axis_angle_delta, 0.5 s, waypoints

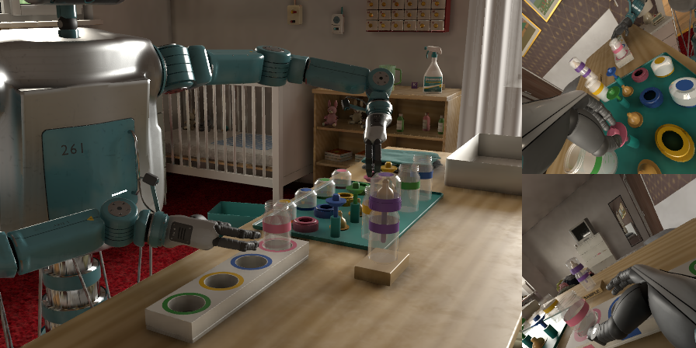R 415 144 886, 6 96 -26, 100 -6 0, 72, tips 15 3 124, 21 90 125, 4 90 125. L 349 634 905, 0 0 -100, -63 78 0, 19, tips 16 -31 123, 21 -64 124, 4 -65 125. Base. Camera 1260 -578 1291, -71 66 -25, 68 73 -1

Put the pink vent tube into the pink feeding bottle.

right position: 0.0 0.0 0.0; gripper: 7.2; thumb: 0.0 0.0 0.0; index: 0.0 0.0 0.0; middle: 0.0 0.1 0.0
left position: 0.0 0.0 -0.2; gripper: 2.1; thumb: 0.0 0.3 0.1; index: 0.0 -0.1 0.2; middle: 0.0 -0.1 0.1
